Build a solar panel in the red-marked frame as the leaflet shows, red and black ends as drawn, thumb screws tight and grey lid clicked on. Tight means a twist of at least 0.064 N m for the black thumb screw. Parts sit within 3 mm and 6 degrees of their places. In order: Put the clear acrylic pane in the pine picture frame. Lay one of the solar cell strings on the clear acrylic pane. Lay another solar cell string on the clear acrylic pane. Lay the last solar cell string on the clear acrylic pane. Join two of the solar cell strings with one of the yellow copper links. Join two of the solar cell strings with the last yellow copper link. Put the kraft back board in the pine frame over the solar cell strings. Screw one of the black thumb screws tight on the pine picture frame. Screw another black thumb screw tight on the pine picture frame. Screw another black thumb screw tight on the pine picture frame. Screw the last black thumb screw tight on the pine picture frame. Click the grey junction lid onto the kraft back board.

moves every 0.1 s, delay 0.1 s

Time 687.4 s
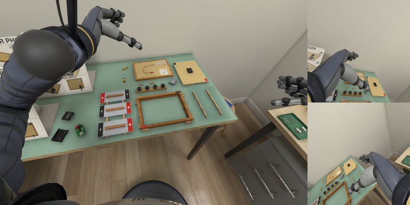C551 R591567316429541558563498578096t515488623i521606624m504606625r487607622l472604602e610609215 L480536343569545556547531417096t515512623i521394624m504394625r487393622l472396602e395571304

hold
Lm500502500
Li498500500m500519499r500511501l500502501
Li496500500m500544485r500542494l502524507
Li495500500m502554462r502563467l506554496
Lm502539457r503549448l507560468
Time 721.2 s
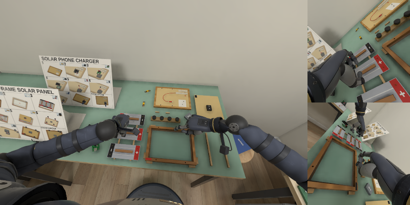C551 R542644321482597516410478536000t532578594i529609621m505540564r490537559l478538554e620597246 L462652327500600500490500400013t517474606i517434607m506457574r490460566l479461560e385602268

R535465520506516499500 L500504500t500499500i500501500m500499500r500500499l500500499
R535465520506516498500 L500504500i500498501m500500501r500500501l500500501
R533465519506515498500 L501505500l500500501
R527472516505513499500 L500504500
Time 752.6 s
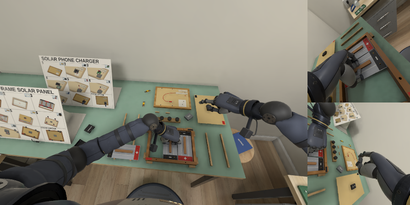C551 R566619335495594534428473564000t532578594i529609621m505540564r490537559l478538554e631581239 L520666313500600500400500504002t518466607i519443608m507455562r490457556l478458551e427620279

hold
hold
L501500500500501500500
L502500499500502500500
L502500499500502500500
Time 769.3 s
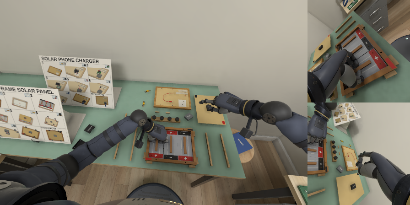C551 R566619335495594534428473564000t532578594i529609621m505540564r490537559l478538554e631581239 L502665314489599500401489509007t518470607i518437608m506457574r490460566l479461559e421622273

L499483502501499499500
L498478505502497498500
L495480510503493496500
L493486516505488494500
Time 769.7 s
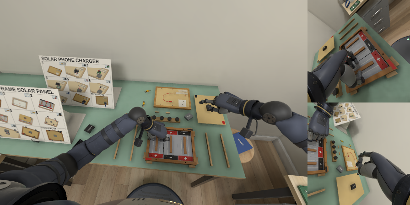C551 R566619335495594534428473564000t532578594i529609621m505540564r490537559l478538554e630581239 L502659315491600502401491506012t518472607i518433608m506456574r490460566l479461560e419621274

L492492520506486493500e492503485
L491494521507485493500
L492495521507485493500
L492495521507485493500
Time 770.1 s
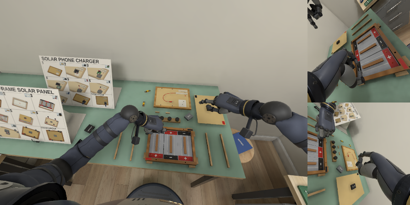C551 R566619335495594534428473564000t532578594i529609621m505540564r490537559l478538554e631581239 L498654325500599510401502483012t518472607i518433608m506456574r490460566l479461560e415622268

L492494521507485493500
L492494521507485493500
L492495521507485493500
L492495521506485493500
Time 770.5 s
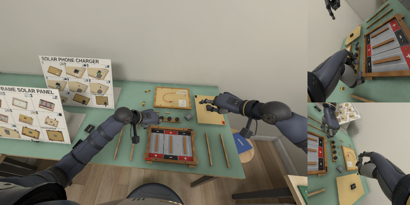C551 R566619335495594534428473564000t532578594i529609621m505540564r490537559l478538554e631581239 L495652335507597521409515463012t518472607i518433608m506456574r490460566l479461560e415624261

L492496522505484494500
L492497524504483495500
L492498525502483495500
L492499525500483496500
